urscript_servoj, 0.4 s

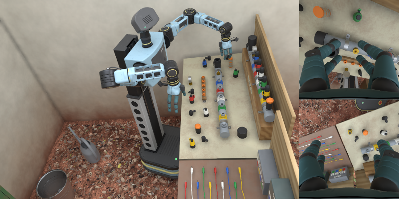R joints 8 128 10 121 -49 86 119, 351 -318 389, 0 0 -100, 0 100 0, 112, tips 19 -66 131, 19 66 131, -19 66 131, -19 -66 131. L joints 95 78 -100 103 -90 85 -30, 441 394 194, 0 0 -100, 57 -82 0, 34, tips 19 25 131, 19 -25 131, -19 -25 131, -19 25 131. Torso joints 732. Base. Camera 828 -1234 1380, -43 61 -67, 89 41 -20
servoj([0.1427, 2.2278, 0.1677, 2.1042, -0.8481, 1.4956, 2.0842]) # right
rq_move(0) # right
set_thumb([0.019, -0.066, 0.131]) # right
set_index([0.019, 0.066, 0.131]) # right
set_middle([-0.019, 0.066, 0.131]) # right
set_ring([-0.019, -0.066, 0.131]) # right
servoj([1.6554, 1.3622, -1.7427, 1.8053, -1.5695, 1.4810, -0.5213]) # left
rq_move(178) # left
set_thumb([0.019, 0.025, 0.131]) # left
set_index([0.019, -0.025, 0.131]) # left
set_middle([-0.019, -0.025, 0.131]) # left
set_ring([-0.019, 0.025, 0.131]) # left
set_torso([0.732])
set_base([0.000, 0.000, 0.0000])

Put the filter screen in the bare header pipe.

servoj([0.1408, 2.2278, 0.1668, 2.1057, -0.8501, 1.4929, 2.0849]) # right
servoj([1.5589, 1.3758, -1.7921, 1.5002, -1.5612, 1.3384, -0.6802]) # left
rq_move(176) # left
set_index([0.019, -0.025, 0.132]) # left
set_middle([-0.019, -0.025, 0.132]) # left
set_torso([0.733])
set_base([0.000, 0.000, -0.0001])
